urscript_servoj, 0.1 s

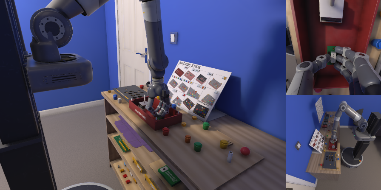R joints 5 48 2 120 -1 8 -5, 510 -21 49, 7 2 -100, 100 -5 7, 16, tips 0 -20 175, 30 13 176, 0 19 178, -30 13 176. Torso joints 870. Base. Camera -5 -688 477, 49 79 -36, 85 -53 1
servoj([0.0954, 0.8444, 0.0344, 2.1015, -0.0190, 0.1455, -0.0809])
rq_move(228)
set_thumb([0.000, -0.020, 0.175])
set_index([0.030, 0.013, 0.176])
set_middle([0.000, 0.019, 0.178])
set_ring([-0.030, 0.013, 0.176])
set_torso([0.870])
set_base([0.000, 0.000, 0.0000])

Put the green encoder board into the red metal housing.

rq_move(218)
set_thumb([0.000, -0.024, 0.175])
set_index([0.030, 0.018, 0.177])
set_middle([0.000, 0.021, 0.178])
set_ring([-0.030, 0.018, 0.177])
